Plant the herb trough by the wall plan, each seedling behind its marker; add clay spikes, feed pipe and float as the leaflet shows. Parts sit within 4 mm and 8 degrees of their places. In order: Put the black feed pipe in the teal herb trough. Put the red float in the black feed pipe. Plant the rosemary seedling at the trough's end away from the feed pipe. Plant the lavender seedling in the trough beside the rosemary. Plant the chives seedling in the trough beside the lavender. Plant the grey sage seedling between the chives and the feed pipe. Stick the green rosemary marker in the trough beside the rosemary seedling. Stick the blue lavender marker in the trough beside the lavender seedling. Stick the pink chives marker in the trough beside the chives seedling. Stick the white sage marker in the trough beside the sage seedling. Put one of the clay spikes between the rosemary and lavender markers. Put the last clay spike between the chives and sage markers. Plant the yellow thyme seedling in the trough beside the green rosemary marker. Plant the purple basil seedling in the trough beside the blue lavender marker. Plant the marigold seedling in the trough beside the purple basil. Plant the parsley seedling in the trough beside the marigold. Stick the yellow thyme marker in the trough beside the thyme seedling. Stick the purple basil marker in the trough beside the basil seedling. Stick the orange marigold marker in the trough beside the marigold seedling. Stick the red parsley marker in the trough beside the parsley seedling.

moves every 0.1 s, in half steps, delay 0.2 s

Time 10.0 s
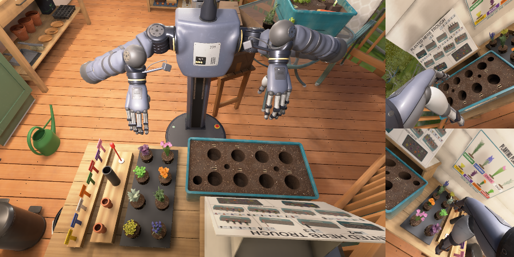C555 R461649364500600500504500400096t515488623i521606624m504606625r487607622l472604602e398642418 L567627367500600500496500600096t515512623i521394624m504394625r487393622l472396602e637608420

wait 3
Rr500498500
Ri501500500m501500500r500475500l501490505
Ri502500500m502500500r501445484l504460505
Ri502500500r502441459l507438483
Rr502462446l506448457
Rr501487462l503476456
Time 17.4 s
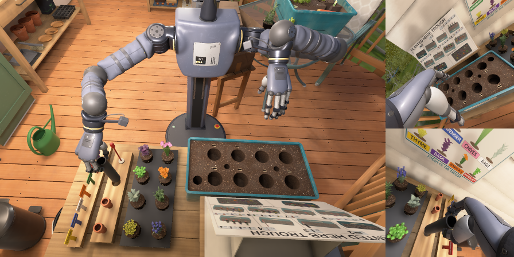C555 R426663325502600499472499404028t515524624i524567625m506568625r490543556l478542551e400647417 L567627367500600500496500600096t515512623i521394624m504394625r487393622l472396602e637608420

R576448500499500494500
R586460499499500494500
R596472499499500494500
R604478499499500494500
R608486499499500494500
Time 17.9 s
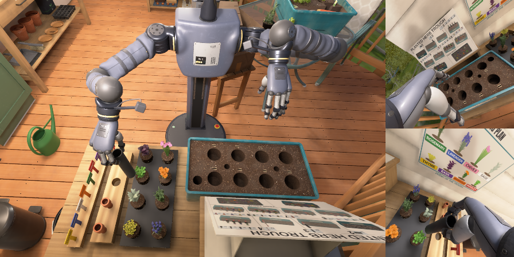C555 R446649325507600497472499404028t516524624i524567625m506567625r490543556l478542551e407643408 L567627368500600500496500600096t515512623i521394624m504394625r487393622l472396602e637608420

R608490499498500492500
R609492500496500493500e555496463
R609494500496500493500e558492465
R609496500498498492500
R606496499498500492500
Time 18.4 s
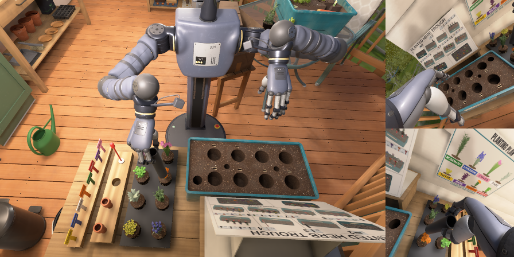C555 R476646325513599495471499404028t516524624i524567625m506567625r490543556l478542551e422642396 L567627367500600500496500600096t515512623i521394624m504394625r487393622l472396602e637608420

R598502499497500495500
R588512499497500497500
R566524500499500496500
R541532501
R519530502
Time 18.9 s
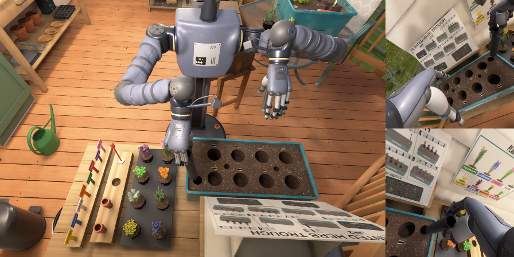C555 R502647324518598493472499404028t516524624i524567625m506567625r490543556l478542551e440641388 L567627367500600500496500600096t515512623i521394624m504394625r487393622l472396602e637608420

R506520501
R500510500
hold
hold
hold
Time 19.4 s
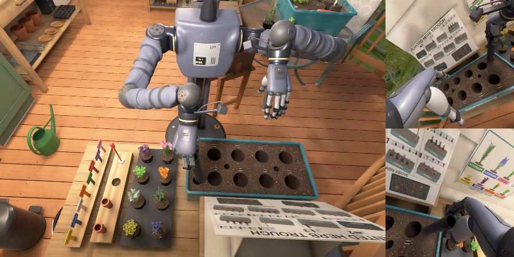C555 R506653324519598494472499404028t516524624i524567625m506567625r490543556l478542551e443645388 L567627367500600500496500600096t515512623i521394624m504394625r487393622l472396602e637608420

hold
hold
hold
Rt500514497m500495499
hold
hold
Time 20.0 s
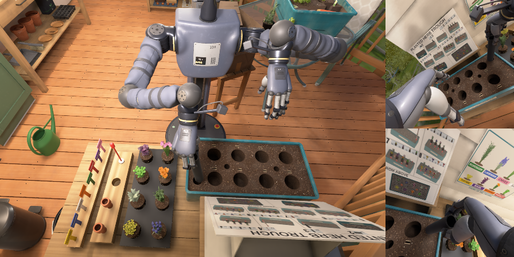C555 R506653324519598494472499404028t516524624i524567625m506567625r490543556l478542551e443645388 L567627367500600500496500600096t515512623i521394624m504394625r487393622l472396602e637608420

R495502495
R491506488502500498500
R492508492501500496500
R494508499499500496500
R492506502
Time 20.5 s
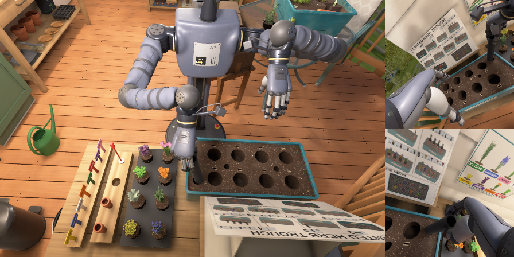C555 R505654323520598494472500404028t515524624i524567625m506568625r490543556l478542551e443645388 L567627367500600500496500600096t515512623i521394624m504394625r487393622l472396602e637608420

R490504502
R491502504
R493502504
R502502500501500504500
R512502497504500509500
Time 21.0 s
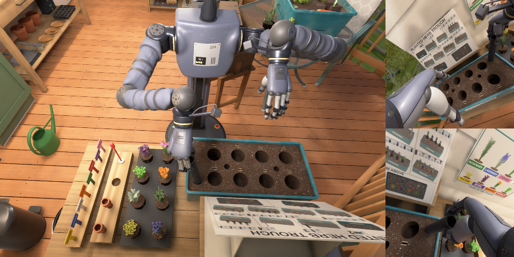C555 R503655323521598494472500404028t515524624i524567625m506568625r490543556l478542551e440647389 L567627367500600500496500600096t515512623i521394624m504394625r487393622l472396602e637608420

R523502495505500515500
R529504494503500516500t502514497m500494498
R520502496502500510500
R506500499501500504500
hold
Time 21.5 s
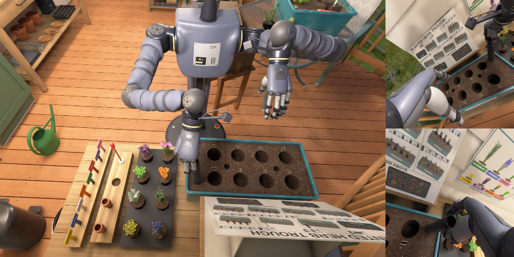C555 R507656322511599497472500404028t515524624i524567625m506568625r490543556l478542551e446644387 L567627367500600500496500600096t515512623i521394624m504394625r487393622l472396602e637608420

hold
R504502499500500502500
R510508498501500504500e506494499
R516510497502500508500
R518514496502500510500
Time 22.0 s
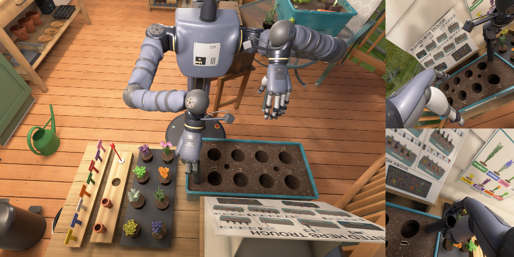C555 R508657322509600497472500404028t515524624i524567625m506568625r490543556l478542551e448644387 L567627367500600500496500600096t515512623i521394624m504394625r487393622l472396602e637608420

R516526497504500509500
R513538495504500509500
R508550498
R502558500
R498562500
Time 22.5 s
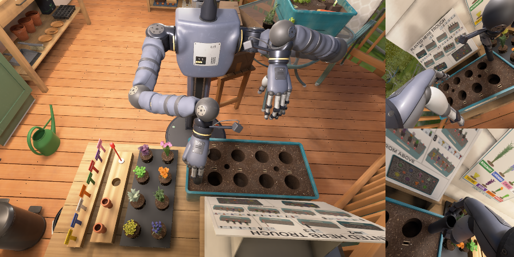C555 R512664321501600500472500404028t515524624i524567625m506568625r490543556l478542551e454643386 L567627367500600500496500600096t515512623i521394624m504394625r487393622l472396602e637608420

R500560500
R500552502
R500544500e491518506
R500532500
R500518500
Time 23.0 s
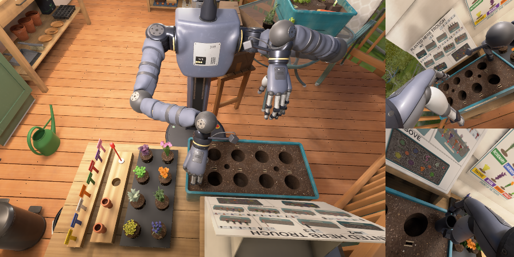C555 R512679321501600500472500404028t515524624i524567625m506568625r490543556l478542551e453652388 L567627367500600500496500600096t515512623i521394624m504394625r487393622l472396602e637608420

R500508502
hold
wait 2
Rt501507499i500496499m500497499
Rt501500500i500499500m500499500
Rt500499500i500502500m500502500
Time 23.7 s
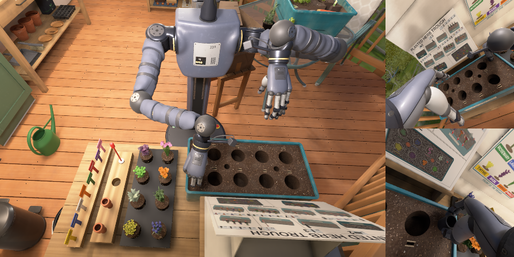C555 R512684321501600500472500404028t515524624i524567625m506568625r490543556l478542551e452654388 L567627367500600500496500600096t515512623i521394624m504394625r487393622l472396602e637608420

Rt500498500i500503500m500503500
Rt500497500i500504500m500504500
Rt500495500i500506500m500506500r500499502l500500501
Rt500497500r500497503l500500503
R498500500r500498506l501498505
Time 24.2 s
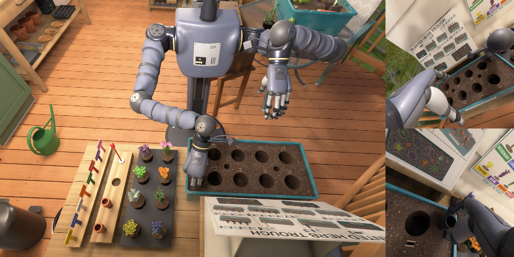C555 R512684321501600500472500404034t515521624i524570625m506571625r490543556l478542551e452654388 L567627367500600500496500600096t515512623i521394624m504394625r487393622l472396602e637608420

Rr500499504l501499503
Rl501498504
R500494500r500501504
R500482500l500499503
R500466500r500500502
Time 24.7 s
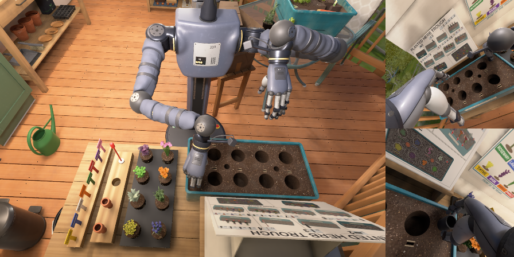C555 R512684321501600500472500404042t515518624i524575625m506576625r490541561l479540556e452654388 L567627367500600500496500600096t515512623i521394624m504394625r487393622l472396602e637608420

R500452500r500500502
R491448504r500499501
R472456510500498500500l501500501
R447470518500496500500
R420480526500494500500e420500520
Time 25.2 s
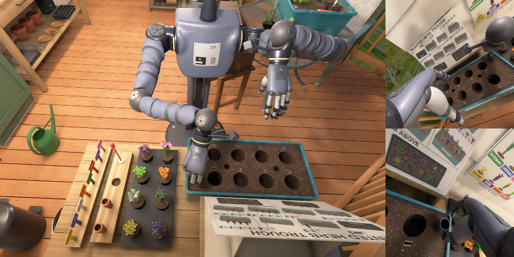C555 R511674321501600500472500404042t515518624i524575625m506576625r490541565l478539559e452649387 L567627367500600500496500600096t515512623i521394624m504394625r487393622l472396602e637608420

R405490531500492500500e404502529
R399492535500492500500
R399494535500492500500
R399494535502490500500
R399496535502490502500
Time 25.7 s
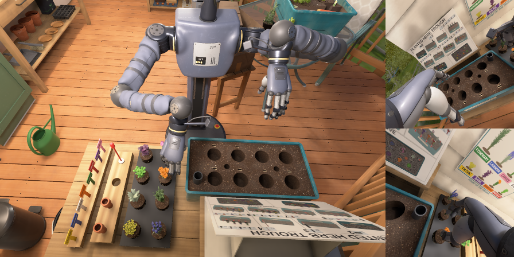C555 R492669327501600499477500403042t515518624i524575625m506576625r490540566l479539560e431650393 L567627367500600500496500600096t515512623i521394624m504394625r487393622l472396602e637608420

R399494535500490502500
R397494535500490500500
R397494535500492500500e421484577
R399494535502492500500e428480580
R401492534502490500500e433476585
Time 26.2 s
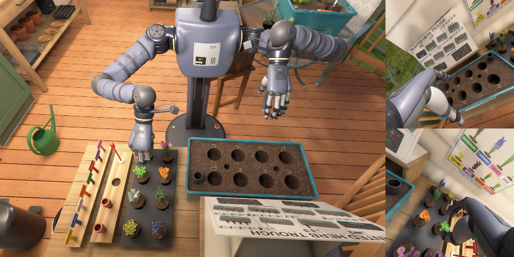C555 R462668338500600499487499401042t515518624i524575625m506576625r490540566l479539560e407650410 L567627367500600500496500600096t515512623i521394624m504394625r487393622l472396602e637608420

R405494533500492500500
R412494530500492500500
R426496525
R439496520500498500500
R456498514500498500500
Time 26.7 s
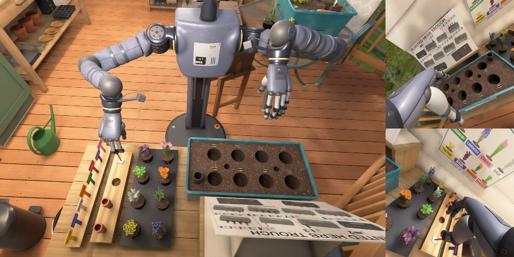C555 R435666347500600499495499400042t515518624i524575625m506576625r490540566l479539560e390644432 L567627368500600500496500600096t515512623i521394624m504394625r487393622l472396602e637608420

R472500510
R485498505
hold
R498500500
hold
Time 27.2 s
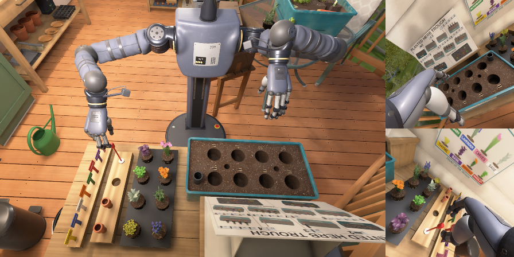C555 R424665351500600500497500400042t515518624i524575625m506576625r490540566l479539560e386639442 L567627368500600500496500600096t515512623i521394624m504394625r487393622l472396602e637608420

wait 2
R502506502t500505500i500495500m500495500
R502516502
R502530502500500502500t500505500i500495500m500495500
R503538503t500504500i500495500m500495500
R502538502t500500499i499500500m500499500
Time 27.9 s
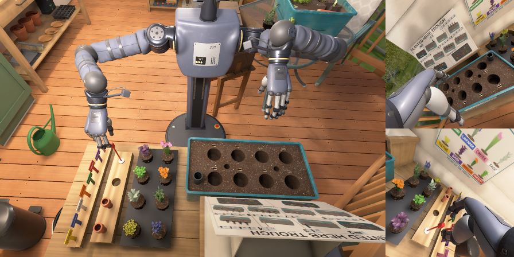C555 R424667351500600500496500400035t515521624i524571625m506572625r490540566l479539560e385639443 L567627367500600500496500600096t515512623i521394624m504394625r487393622l472396602e637608420

R500534500t500505499i499498499m500498499l500500499
R500524500t500502500i500499500m500498500l499500500
R500514502t500503500i500497500m500498500l500500499
Rt500507499i500496500m500496499r500500498l500501498
R500502500t500499500i500501500m501500500r500500501l501500500
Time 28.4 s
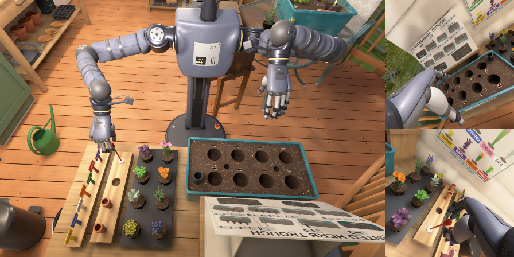C555 R425676351500600500496500400026t515526624i523568625m506568625r490540566l479539559e385641444 L567627367500600500496500600096t515512623i521394624m504394625r487393622l472396602e637608420

Rt500499500i500501500r500500501l500500501
Rm500501501
Rt500502500i500497500m500496500
Ri500496500
Rt500503500i500496500m500495500
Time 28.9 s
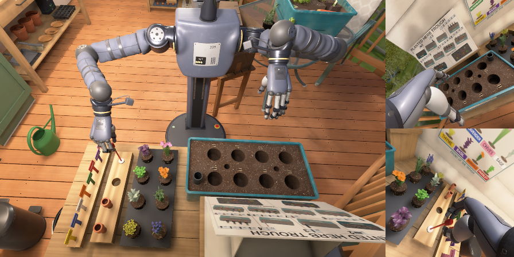C555 R425677351500600500496500400024t515527624i523567625m507567625r490540566l479539559e385641445 L567627367500600500496500600096t515512623i521394624m504394625r487393622l472396602e637608420

Rt500503500i500496500m500495500
Ri500496500m500495500
Rt500502501i500496500m500495500
Rt499503500i500496500m500495500
Rt499498500i500496500m500501500
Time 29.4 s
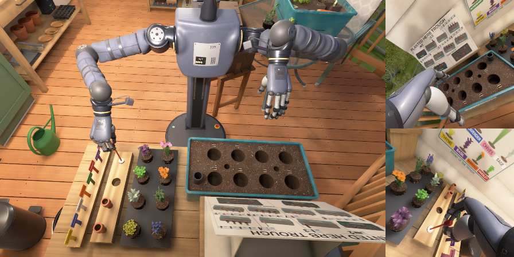C555 R425677351500600500496500400014t516531624i524561625m507559625r490540566l478539560e385641445 L567627367500600500496500600096t515512623i521394624m504394625r487393622l472396602e637608420

Ri500495500
Ri500495500
Ri500495500
Rt500503500i500499500m500498500
Rt501508499i499498499m499495499r500500498l501500499
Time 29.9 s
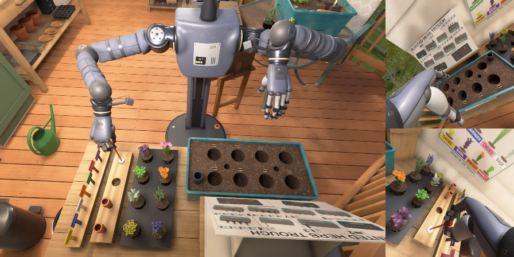C555 R425677351500600500496500400012t515529624i524554625m507559625r490540566l478539560e385641444 L567627367500600500496500600096t515512623i521394624m504394625r487393622l472396602e637608420

Rt500505500i500498500m500494500r499500500l501500500
Rt500502500i500499500m500498499
Rt500506498i499497499m500496498r500500499l500500499
Rt501512496i499495497m499495496r500500497l500500497
Rt501513496i499495498m499494497
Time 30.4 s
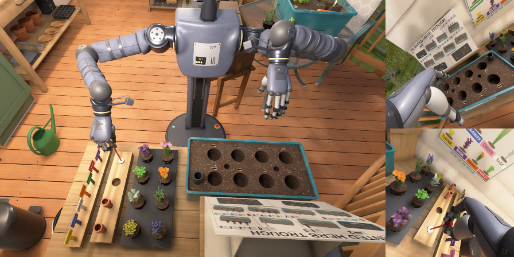C555 R425677351500600500496500400008t515531625i524551626m507557626r490540566l479539559e385641444 L567627368500600500496500600096t515512623i521394624m504394625r487393622l472396602e637608420

Rm499493497r500500497l501500497
Rt500512497m500492497r500500497
Rt500511497l501501498
Rr500500497l500501498
hold
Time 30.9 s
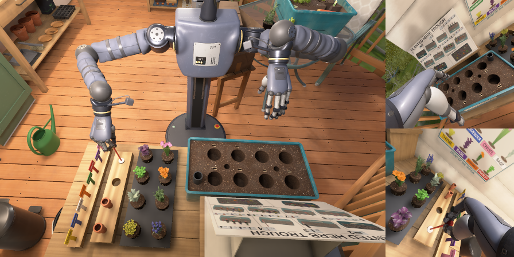C555 R425677351500600500496500400005t516534624i523549624m506558626r490540562l479539556e385641445 L567627367500600500496500600096t515512623i521394624m504394625r487393622l472396602e637608420

R500498500r500501497l500500498
R500488500
R500474500t499511496l500501498
R500458500
R502446500m499491496r500501499
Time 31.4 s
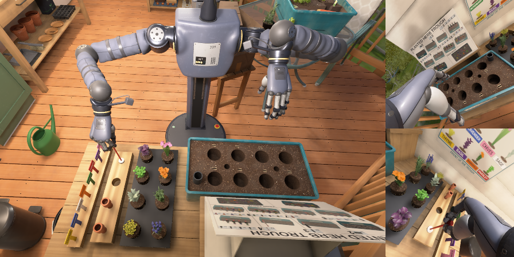C555 R425676351500600500496500400005t516534624i523549625m506558626r490541558l479540553e385640444 L567627367500600500496500600096t515512623i521394624m504394625r487393622l472396602e637608420

R507436496
R515430495
R530432489t499511497r499501499l500501499
R548436483e528502434
R569438477e538494420
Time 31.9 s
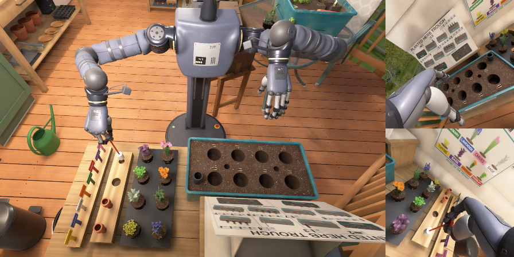C555 R426661350500600500496500400004t515534624i523549624m506558626r490542557l478541551e387640439 L567627368500600500496500600096t515512623i521394624m504394625r487393622l472396602e637608420

R586444471e549494409
R595452467
R599460466
R601468467498500500500
R601472467
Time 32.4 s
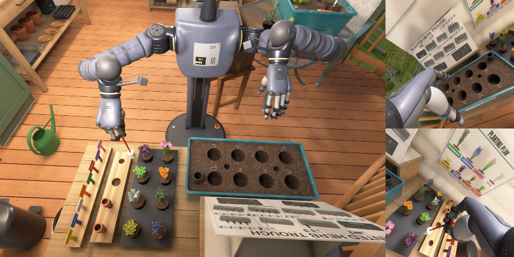C555 R446645344500600500496500400004t515534624i523549624m506558626r490542556l478542551e398639417 L567627367500600500496500600096t515512623i521394624m504394625r487393622l472396602e637608420

R601472465
R601472465i500498500r500501500
R603474465498500500500
R603474465
R601474467e584466463
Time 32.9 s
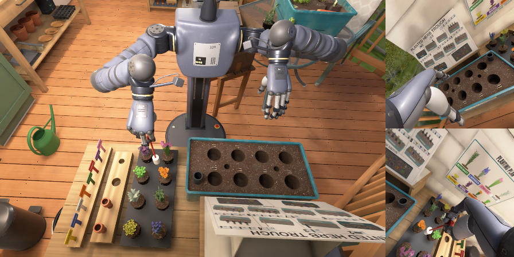C555 R473637334499600500496500400004t515534624i523549625m506558626r490542556l478542551e420634397 L567627367500600500496500600096t515512623i521394624m504394625r487393622l472396602e636608420

R599474468498500498500t499511497i499499499m500490495e585464469
R594476469e585466475
R582484472
R565498477
R548510483
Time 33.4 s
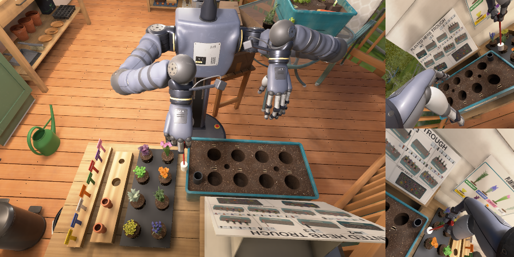C555 R498631326500600499496499400004t515534624i523548625m506558626r490543556l478542551e444625387 L567627367500600500496500600096t515512623i521394624m504394625r487393622l472396602e637608420

R525516492
R508516498
R500510500
R498504500498500500500
hold
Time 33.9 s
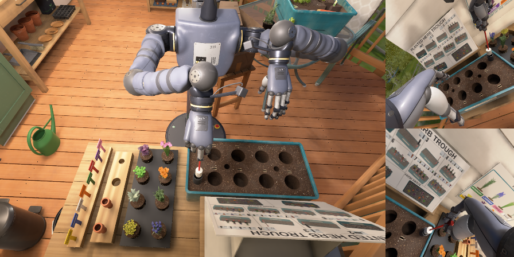C555 R512632321500600499496499400004t515534624i523549625m506558626r490543556l478542551e454624385 L567627367500600500496500600096t515512623i521394624m504394625r487393622l472396602e637608420

hold
Rt498511496i500499500
hold
hold
R499500496502500500500
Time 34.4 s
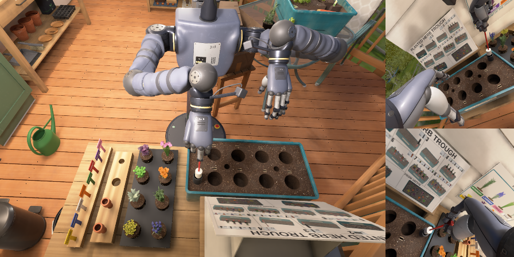C555 R512633321499600498496498400004t515534624i523549625m506558626r490543556l478542551e453625385 L567627367500600500496500600096t515512623i521394624m504394625r487393622l472396602e637608420

R501502494506498501500
R501504496
R500506500
R498506500
R498506500
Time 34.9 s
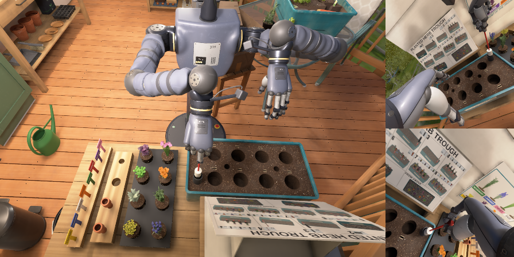C555 R512633320499600501497501400004t514534624i523549625m506558626r490543556l478542551e455624385 L567627367500600500496500600096t515512623i521394624m504394625r487393622l472396602e637608420

R500508500
R502508500
hold
hold
hold
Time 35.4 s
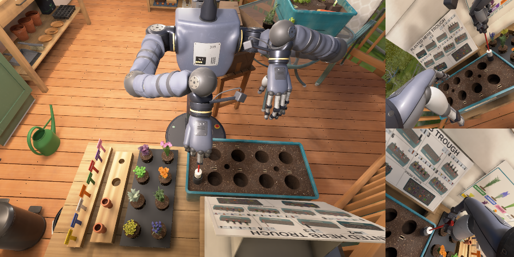C555 R512635320499600500497500400004t514534624i523549625m506558626r490543556l478542551e454625385 L567627367500600500496500600096t515512623i521394624m504394625r487393622l472396602e637608420

R498504502
R498514502
R500526500
R500534500
R500546500
R500556500
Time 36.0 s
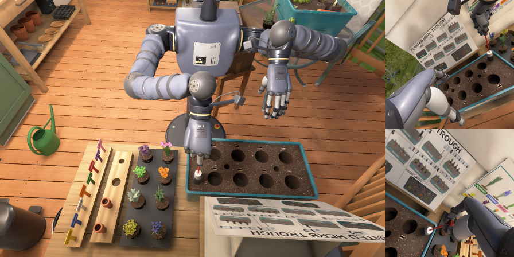C555 R512639320499600500497500400004t514534624i523549625m506558626r490543556l478542551e453628385 L567627367500600500496500600096t515512623i521394624m504394625r487393622l472396602e637608420

R500562500
R498564500e484530503
R500564500
R500562500
R500564502
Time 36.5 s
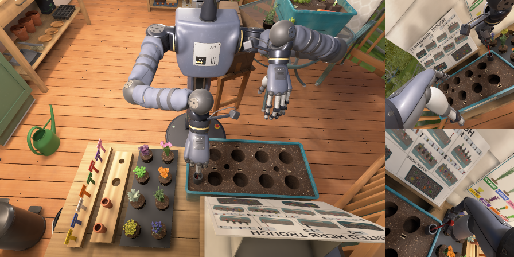C555 R512656320499600500497500400004t514534624i523549625m506558626r490543556l478542551e450637385 L567627367500600500496500600096t515512623i521394624m504394625r487393622l472396602e637608420

R498562500
R500554500
R500546500
R500532502
R498520500
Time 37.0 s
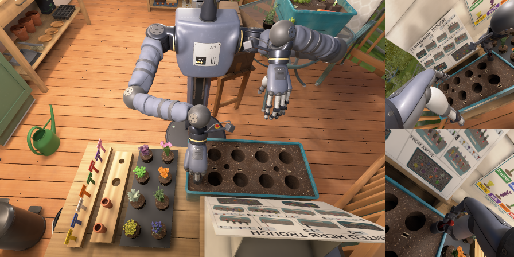C555 R512672320499600500497500400004t514534624i523549625m506558626r490543556l478542551e448646387 L567627367500600500496500600096t515512623i521394624m504394625r487393622l472396602e637608420

hold
R500502500
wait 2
Rt499505499m500494498
Rt500501500i500499500m500499500
Rt500499500i500502500m500502500
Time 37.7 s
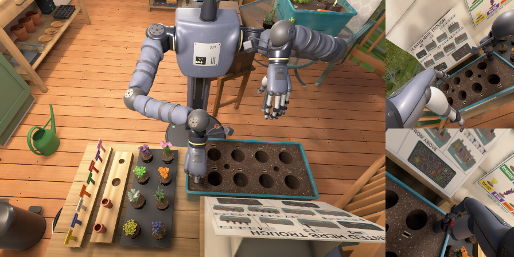C555 R512676320499600500497500400004t514534624i523549625m506558626r490543556l478542551e447649388 L567627367500600500496500600096t515512623i521394624m504394625r487393622l472396602e637608420

Rt500498500i500503500m500503500
Rt500496500i501507501m500504500
Rt500492500i501513501m500507500r500499502l500499501
Rt500494500i500515500m500506499r501497503l501497503
Rt501498500m500503499r500499505l500498504
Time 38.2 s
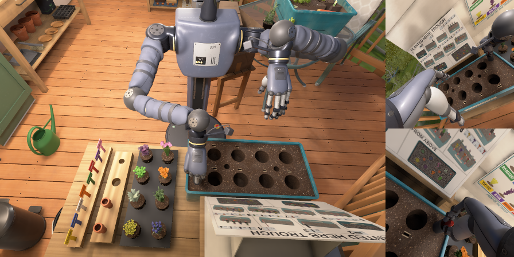C555 R512676320499600500497500400010t514531624i524552625m506562626r490543556l478542551e447649388 L567627367500600500496500600096t515512623i521394624m504394625r487393622l472396602e637608420

Rr500499504l501499506
Rl501500505
R500494500r500500502
R500484500r500500502l500500502
R500470500r500500502
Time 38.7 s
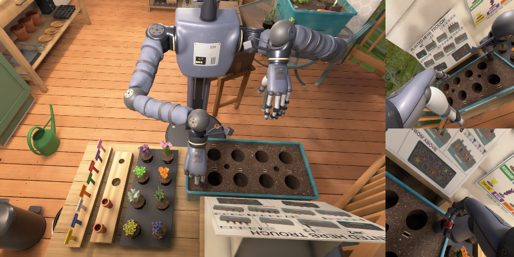C555 R512676320499600500497500400025t515527624i524566625m506567625r490541561l479540557e447649388 L567627367500600500496500600096t515512623i521394624m504394625r487393622l472396602e637608420

R498458500r500500502
R491456498r500500502l501500501
R480466492r500500502
R459484482
R436500471e463496508
